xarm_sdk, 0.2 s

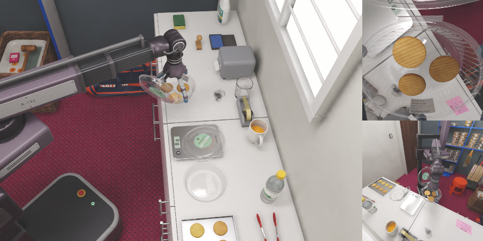R 658 -264 200, -1 -4 -100, 35 94 -4, 142, tips 0 -93 139, 80 45 139, -81 45 139. Camera -102 -875 1337, 46 34 -82, 63 -77 3
arm.set_servo_cartesian([657.9, -264.3, 200.3, -177.7, 0.1, 159.5])
arm.set_gripper_position(850)
arm.move_thumb(0.0, -92.7, 139.0)
arm.move_index(80.0, 45.3, 139.4)
arm.move_middle(-80.6, 45.3, 139.2)

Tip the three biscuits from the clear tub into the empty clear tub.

arm.set_servo_cartesian([594.5, -284.6, 201.3, -175.5, 0.3, 161.5])
arm.move_thumb(-1.0, -81.7, 144.0)
arm.move_index(65.8, 37.7, 145.6)
arm.move_middle(-63.4, 35.4, 147.1)
